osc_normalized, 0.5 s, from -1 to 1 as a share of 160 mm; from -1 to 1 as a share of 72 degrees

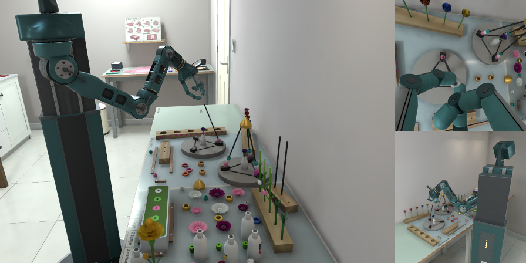R -24 560 272, 42 38 -82, 68 -73 0, 17, tips 0 -16 147, -18 -11 99, -12 7 153. Base. Camera 1226 69 620, -87 33 -36, 36 93 -3

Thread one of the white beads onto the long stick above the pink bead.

[0.008, 0.013, -0.070, 0.009, -0.001, 0.000, 0.97, 0.000, 0.000, 0.000, 0.000, 0.000, 0.000, 0.000, 0.000, 0.000, 0.000, 0.000, 0.000]
